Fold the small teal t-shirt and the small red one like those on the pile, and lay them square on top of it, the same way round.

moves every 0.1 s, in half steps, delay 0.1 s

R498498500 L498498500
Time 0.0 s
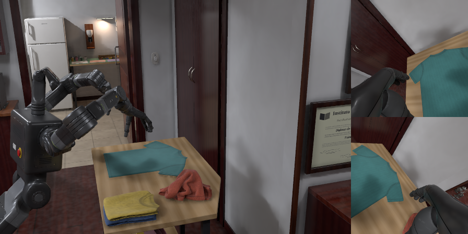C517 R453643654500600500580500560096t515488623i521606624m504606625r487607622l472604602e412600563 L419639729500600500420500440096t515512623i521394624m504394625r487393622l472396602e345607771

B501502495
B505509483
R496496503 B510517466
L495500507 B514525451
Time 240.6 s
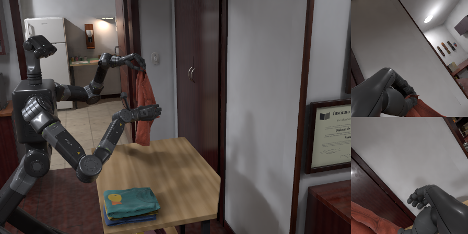C517 R465625703501518598600492501057t515511624i521583626m504583625r488584622l473582611e413655593 L456583740576561479438579505000t518461624i522448626m504452624r488453622l472451610e369630792

R500460548500472514500
R498474532499482510500
R499488512500492504500
R498498500
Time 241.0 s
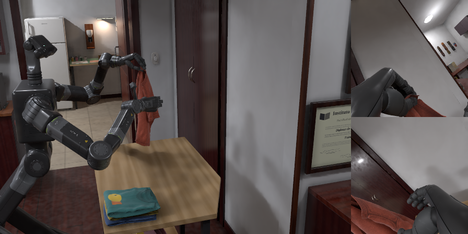C517 R465619711484518597599500517057t515511624i521583626m504583625r488584622l473582611e420646596 L456583740576561479438579505000t518461624i522448626m504452624r488453622l472451610e369630792

hold
hold
hold
hold
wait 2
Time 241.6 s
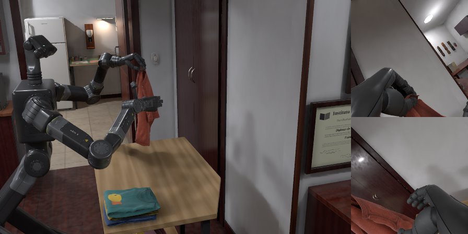C517 R465619711483517597599500517057t515511624i521583626m504583625r488584622l473582611e420646596 L456583740576561479438579505000t518461624i522448626m504452624r488453622l472451610e369630792

hold
R494502515
R492504531
R491506541
R491506539
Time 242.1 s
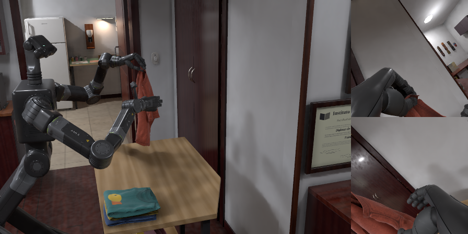C517 R464620717483517597598500517057t515511624i521583626m504583625r488584622l473582611e421648601 L456583740576561479438579505000t518461624i522448626m504452624r488453622l472451610e369630792

R491508539
R491508537
R491506537e502508534
R492506535e502506532
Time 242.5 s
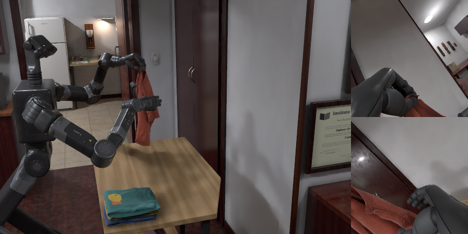C517 R463622725483517597599500517057t515511624i521583626m504583625r488584622l473582611e421650609 L456582740576561479438579505000t518461624i522448626m504452624r488453622l472451610e369630792

R493502523e501504522
Re499502508
hold
hold
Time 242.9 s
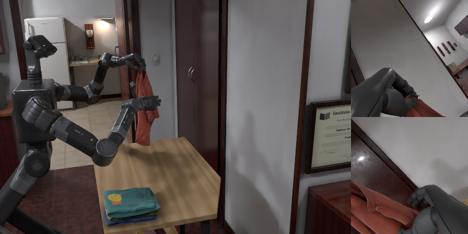C517 R462623728483517597599500517057t515511624i521583626m504583625r488584622l473582611e421651612 L456582740576561479438579505000t518461624i522448626m504452624r488453622l472451610e369630792

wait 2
Rt500503500i500498500m500497500r500497500l499506498
Rt500505500i500495500m500495500r500495500l499503498
Rt500505500m500495500r500495500l499503498
Rt500505500i500495500m500495500r500495500l499502498
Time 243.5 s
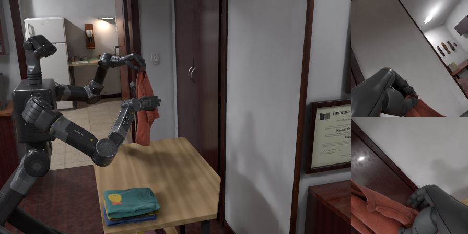C517 R462623728483517597599500517049t515515624i521579626m504579625r488580622l473583611e421651612 L456583740576561479438579505000t518461624i522448626m504452624r488453622l472451610e369630792

Rt500504500i500494500m500495500r500495500l499503498
Rt500504500m500495500r500495500
Rt500504500i500494500m500495500r500495500l500497499
Rt500504500i500494500m500495500r500495500l500495500
